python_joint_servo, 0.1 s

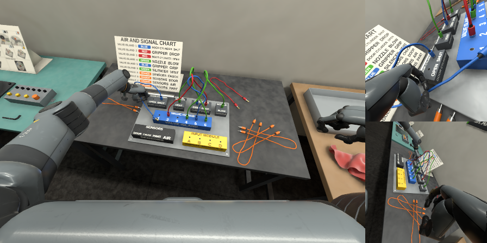R joints 94 146 -108 129 125 -53 -54, 334 -469 310, 1 -1 -100, 77 64 0, 10, tips 17 28 107, 26 65 109, 6 44 75, -13 40 67. L joints 54 32 -56 37 101 -45 -57, 701 243 49, 0 0 -100, -64 77 0, 0, tips 18 -37 108, 24 -51 110, 6 -44 66, -13 -41 58. Torso joints 775. Base. Head 0 57. Camera 120 0 716, 54 0 -84, 0 -100 0
right.servo_j([1.636, 2.543, -1.888, 2.250, 2.178, -0.930, -0.934])
right.gripper.move(0.010)
right.move_thumb(0.017, 0.028, 0.107)
right.move_index(0.026, 0.065, 0.109)
right.move_middle(0.006, 0.044, 0.075)
right.move_ring(-0.013, 0.040, 0.067)
left.servo_j([0.948, 0.567, -0.983, 0.646, 1.769, -0.792, -0.992])
left.gripper.move(0.000)
left.move_thumb(0.018, -0.037, 0.108)
left.move_index(0.024, -0.051, 0.110)
left.move_middle(0.006, -0.044, 0.066)
left.move_ring(-0.013, -0.041, 0.058)
torso.move(0.775)
base.move(0.000, 0.000, 0.000)
head.move(-0.001, 0.999)

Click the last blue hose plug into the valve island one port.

right.move_thumb(0.017, 0.028, 0.108)
right.move_index(0.025, 0.065, 0.109)
right.move_middle(0.006, 0.044, 0.074)
left.servo_j([0.947, 0.571, -0.984, 0.654, 1.768, -0.791, -0.988])
left.move_thumb(0.019, -0.044, 0.105)
left.move_index(0.024, -0.044, 0.105)
left.move_middle(0.006, -0.045, 0.064)
left.move_ring(-0.013, -0.041, 0.057)
